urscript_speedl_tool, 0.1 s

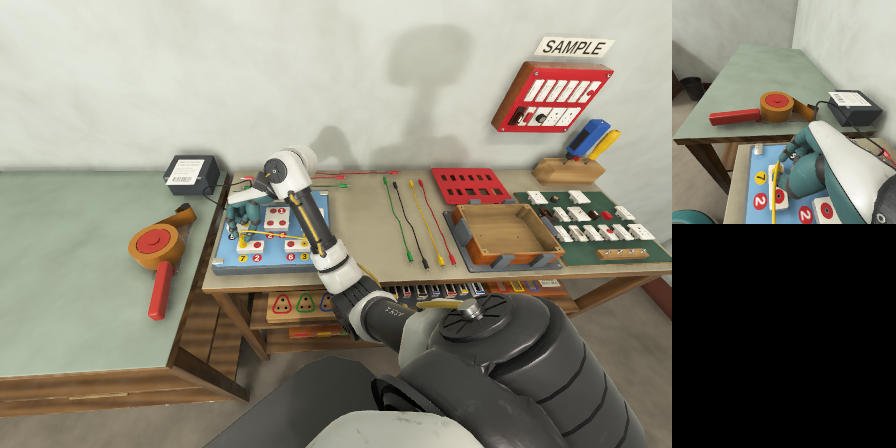R -200 492 369, -17 87 -46, -94 0 35, 6, tips 15 32 124, 15 61 125, 6 44 72, -10 42 65, -22 39 59. Base. Head -38 46. Camera 578, 4 77 64, 100 -5 0

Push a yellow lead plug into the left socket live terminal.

speedl(in_tool([0.014, 0.002, -0.085, 0.00, 0.00, 0.00]), a=5)
rq_move(239)
set_thumb([0.000, 0.000, 0.000])
set_index([0.000, 0.000, 0.000])
set_middle([0.000, 0.000, 0.000])
set_ring([0.000, 0.000, 0.000])
set_little([0.000, 0.000, 0.000])
set_base([0.000, 0.000, 0.00])
set_head([0.00, 0.00])
